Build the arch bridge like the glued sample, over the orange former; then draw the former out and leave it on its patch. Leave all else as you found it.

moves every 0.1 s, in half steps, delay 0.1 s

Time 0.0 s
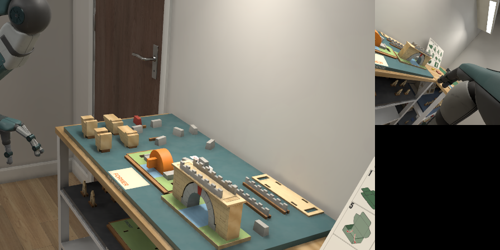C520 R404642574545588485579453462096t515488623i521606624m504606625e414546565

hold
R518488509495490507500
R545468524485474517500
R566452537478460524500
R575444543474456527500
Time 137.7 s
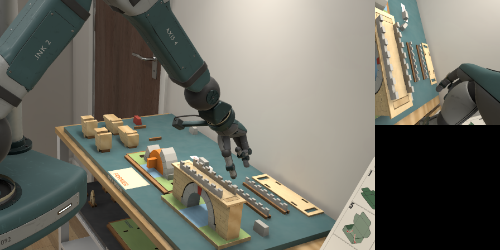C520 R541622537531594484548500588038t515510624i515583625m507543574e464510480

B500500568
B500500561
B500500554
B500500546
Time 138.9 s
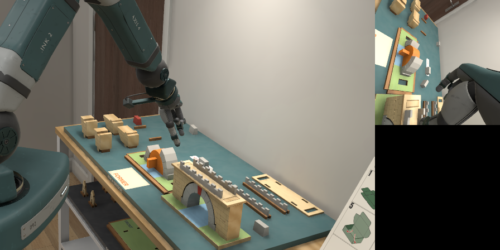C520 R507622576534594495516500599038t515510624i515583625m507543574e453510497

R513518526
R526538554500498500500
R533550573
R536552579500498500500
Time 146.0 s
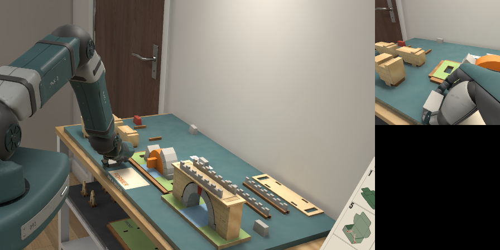C520 R458668630463579549579500561022t515520624i515571625m507543568e444557535

R497496505474474478500
R497496505476472478500
R497496507480470477500
R497498505484470477500
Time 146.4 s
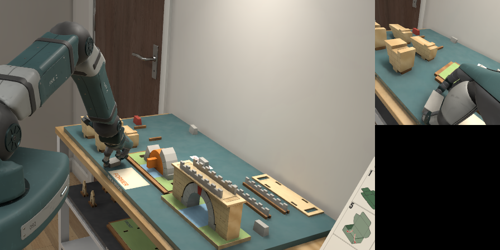C520 R457668630470592526565500576022t515520624i515571625m507543568e443556534

R497498505484470478500t498504500i501495500
R497498505486468478500
R496500503488468478500
R496500501490468477500
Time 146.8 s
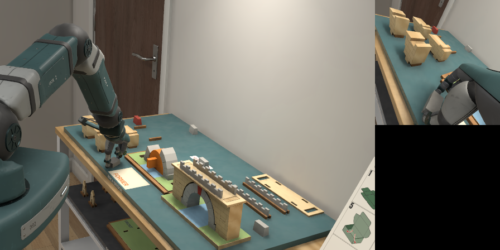C520 R457668630483598509546500589023t514519625i515571626m507543568e442557535

R494498503492466477500t501505499
R494498503494468477500
R494500501494470481500t501504499i500497499
R496500501496482489500t500501500i500499500
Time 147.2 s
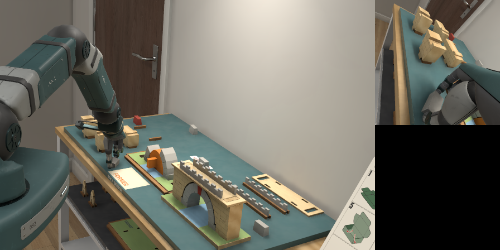C520 R457668630499600501522500597022t514519624i515571626m507543568e441558535

R498500500499494496500t499498500i500501500
Rt499496500i500503500
Rt499495500i500505500
Rt501490500i501512500m500500503
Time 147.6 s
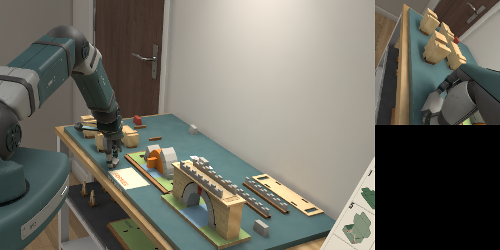C520 R457668630502600500517500599026t513517624i515573626m507543568e441558536

Rt501494500i500509500m500500504
Rt502497500m500500505
hold
hold
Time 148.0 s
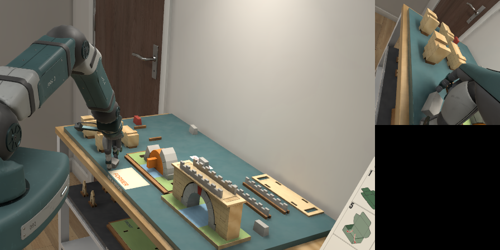C520 R457668630502600500517500598037t514511624i515582626m507543573e441558536

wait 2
R504498499496498499500
R506498499492498499500t500506500i500496500
R506498499
Rt500506500i500496500
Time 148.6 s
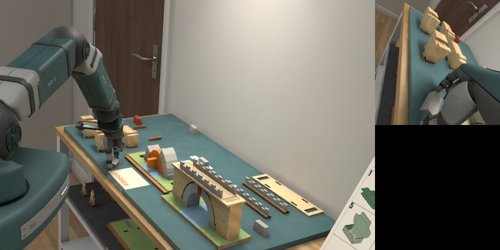C520 R457668630502600497516503599036t515512624i515582626m507543574e441559536

Rt500504500i500495500
Rt500503500i500495500
Rt500503500i500494500
Rt500504500i500494500
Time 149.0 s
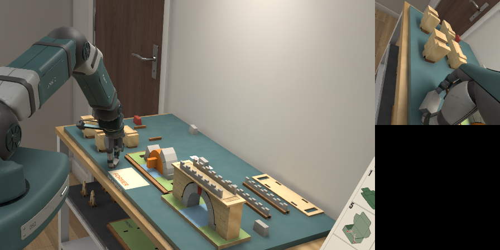C520 R458667630502600496516503599027t515518624i515576626m507543574e441559536

Rt500504500i500493500
Rt500501500i500498500
Rt501503500i501495499
Rm500500497
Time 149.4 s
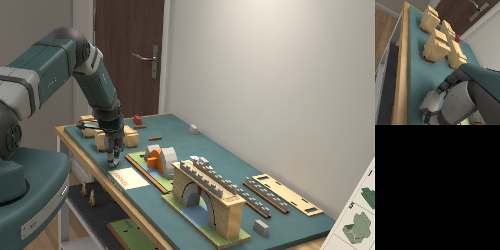C520 R458667630502600496516503599023t515519625i515572626m507543574e441559536

Rt501506499i501493499
R500498500t500506499i500494499m500500497
R502484500500502502500m500500497
R506464499503510506500t500505499
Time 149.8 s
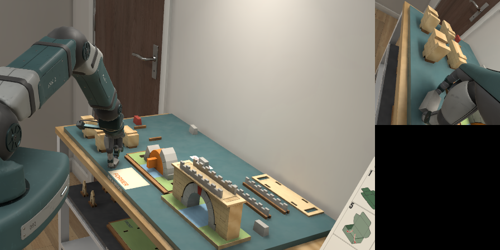C520 R458667630502600496517504599022t515520625i515571626m507543571e441559536

R516440499509526515500
R528428497514540522500
R544432498517546525500
R561446499517548527500
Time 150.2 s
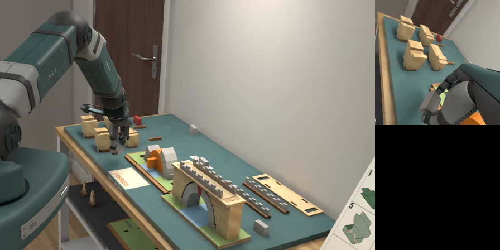C520 R462654630490599505538499593022t515520624i515571626m507543569e443550533

R573464501517550527500
R581482500519548527500
R584492501521548527500
R581498500519546525500
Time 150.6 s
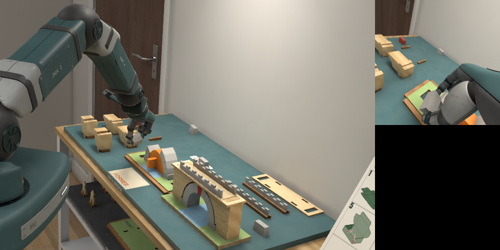C520 R477647632475594525569499572022t515520624i515571626m507543569e449545529

R569502500516536522500
R551506499513526516500
R528508499508514509500
R512512498
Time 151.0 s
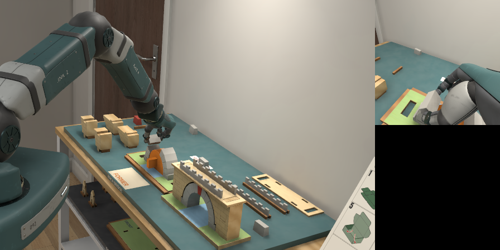C520 R489647632471586541584503554022t515520624i515571626m507543569e455549528

R504510499
hold
R500500500500500500500
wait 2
R500508500
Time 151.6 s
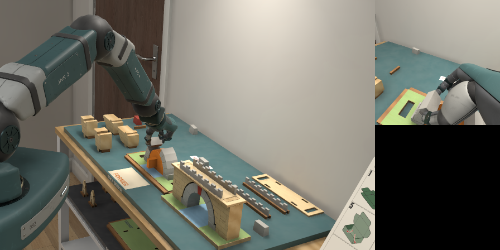C520 R490649632471586543585503552022t515520624i515571626m507543569e456551529

R502516500
R500516500498498498500
R500514500
R500510500500500500500
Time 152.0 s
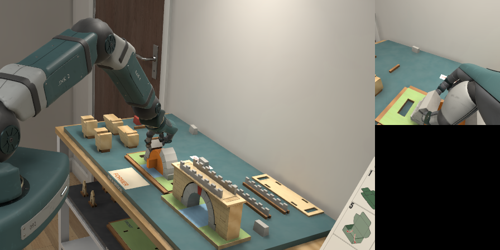C520 R491652633471586542585503553022t515520624i515571626m507543569e456552529

R500506500
hold
hold
R500500500
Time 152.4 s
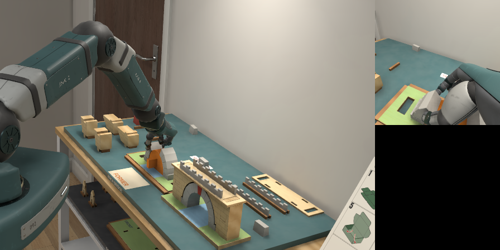C520 R491653633471586542585503553022t515520624i515571626m507543569e456554530

hold
Rt500504499i501496499
Rt500501500i500499500
Rt500499500i500501500
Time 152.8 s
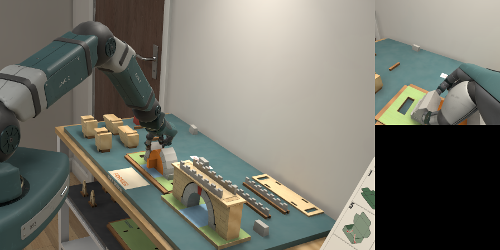C520 R491653633471586542585503553022t515519624i515571626m507543569e456554530

Rt500497500i500503500
Rt500495500i500505500
Rt500491500i500511500m500500503
Rt500495500i500509500m500500504
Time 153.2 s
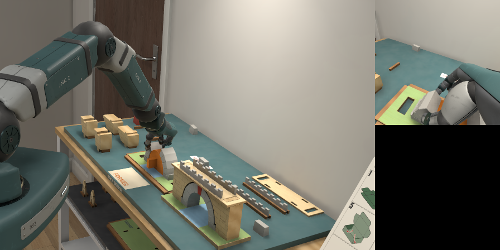C520 R491653633471586542585503553027t515517624i515574626m507543569e456554530

Ri500505500m499500504
Rm499500503
hold
R500498498
R503484493
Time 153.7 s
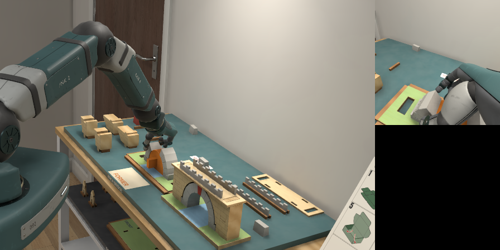C520 R491653633471586542585504553036t515512624i515582626m506543574e456554530

R508464488t500505500i500495500
R513440481497498496500
R518424476495496493500t500505500i500495500
R528420464492496491500t500502500
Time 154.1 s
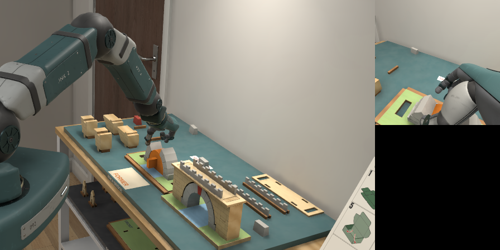C520 R492646630472587541585503553031t515515624i515578626m506543574e456547527

R538428453490496492500t500504500i500495499m500500498
R550452438490498492500t500501500i500497499m500501500
R560474426492500491500t500501500i500500499m500500501
R565490421492502491500i500502500
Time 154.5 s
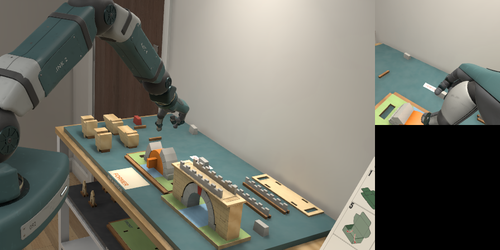C520 R499632622476590536584501555026t515518624i515575625m506543573e458534519

R565496421490502492500
R565500421490502492500
R567500421490502492500
R567500421490502492500
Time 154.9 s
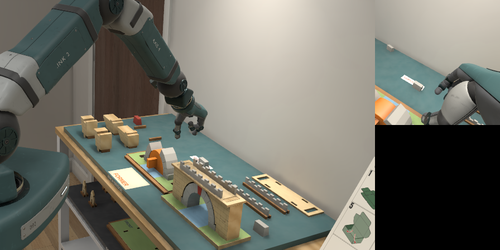C520 R515630603483594530585498553026t515518624i515576625m506543574e462528512

R567498421489504494500
R567498419489504494500
R567500419491504494500
R567498421491504494500
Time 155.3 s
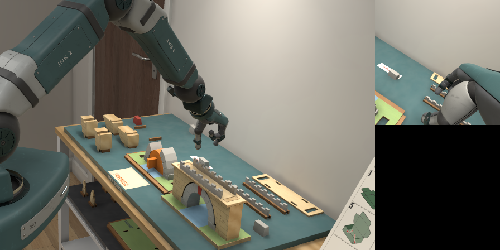C520 R529631585489597523586497552026t515518624i515576625m506543574e468525504

R567500419489502494500
R567500419489502494500
R569500419489504494500
R569504419489504496500
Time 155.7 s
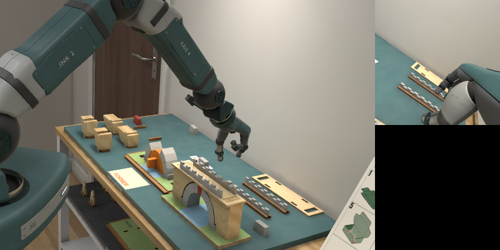C520 R543631568494599516587497550026t515518624i515576625m506543574e473523498

R567512421489504496500
R560532428489502496500
R552554438489498496500
R537574457489494496500
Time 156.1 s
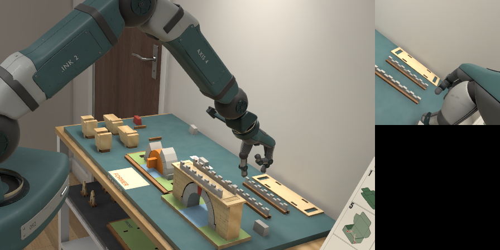C520 R557634551498600508588498548026t515518624i515576625m506543574e479525492

R523588471489492496500
R513582483493492497500
R508566490495494497500
R503536495
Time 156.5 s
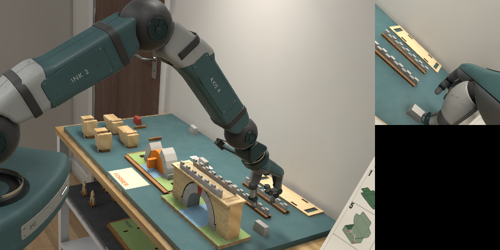C520 R563651545500600500585500552026t515518624i515576625m506543574e487536493

hold
R500500498500500500500
hold
R500504500
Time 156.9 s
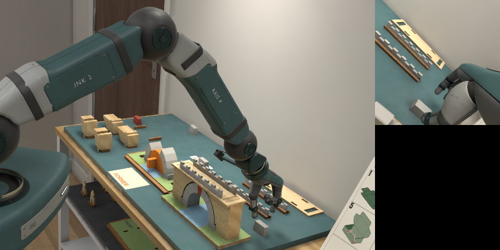C520 R564656544501600499585500553026t515518624i515576625m506543574e489540494

R498522500
R498540500
R500542500
R500534500
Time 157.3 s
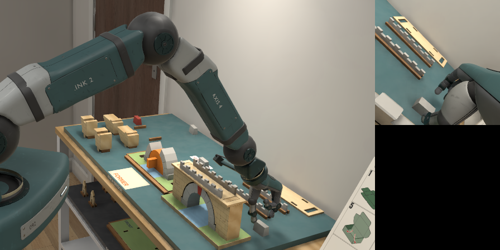C520 R563661544501600499585500553026t515518624i515576625m506543574e490543495

R500524498
R500518498
hold
R500504500
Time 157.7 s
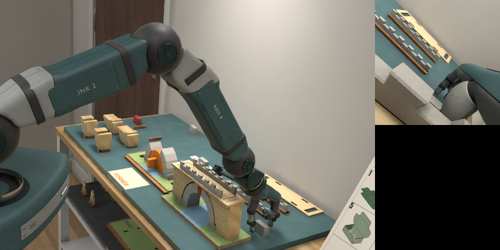C520 R564667544501600499585500553026t515518624i515576625m506543574e492547496

Rt500505500i500496500
hold
Rt500505500i500496500
Rt500504500i500496500
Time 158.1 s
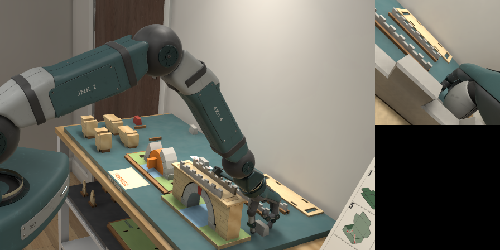C520 R564667544501600499585500553022t515521624i515573625m506543574e492548496

Rt500504500i500496500
Rt500504500i500496500
Rt500504500i500496500
Rt500504500i500496500
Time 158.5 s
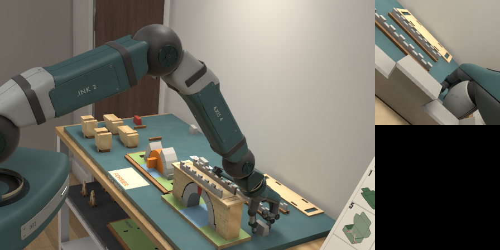C520 R564667544501600499585500553016t515525624i515570625m506543574e492547496

Rt500504500i500496500
Rt500504500i500496500
Rt500504500i500496500
Rt500504500i500496500
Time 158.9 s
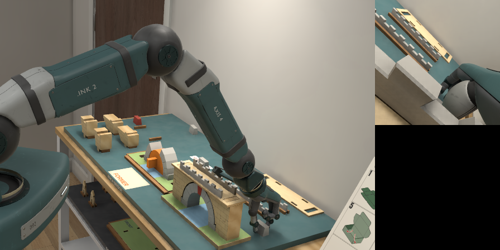C520 R564667544501600499585500553009t515530624i516565625m506543574e492547496

Rt500504500i500496500
Rt500501500i500499500
Rt500503499i500496499m500500498
Rm500500497
Rt500505499i500495499
Rm500500497
R500496500t500505499m500500497
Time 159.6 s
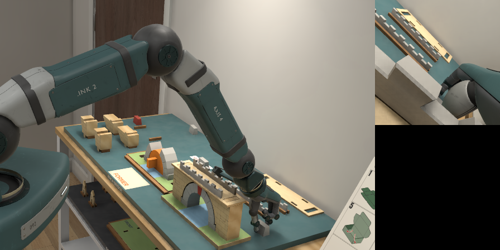C520 R564667544501600499585500553005t515532625i515562625m506543572e492547496

R498482502
R496464509500498500500
R485452531500494500500
R473448556500490500500
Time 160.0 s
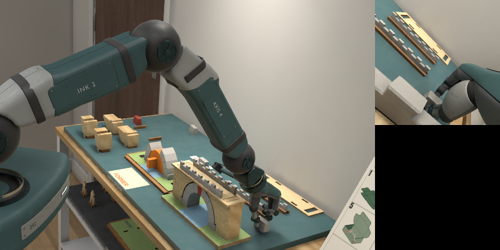C520 R563663545501600499584500554005t515533625i515562626m506543569e491545496

R463464576500486500500
R457482591500482500500
R455494600500482500500
R453500600500482500500
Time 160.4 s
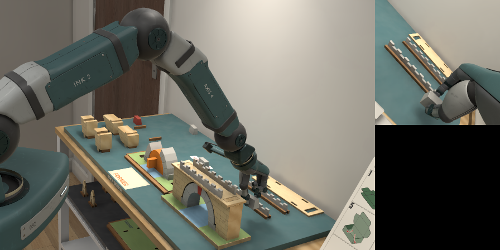C520 R556655560501600499578500562005t515533625i515562626m506543569e485541501

R451500598500482500500
R451498598500484500500
R451500600500484500500
R453500600500484500500
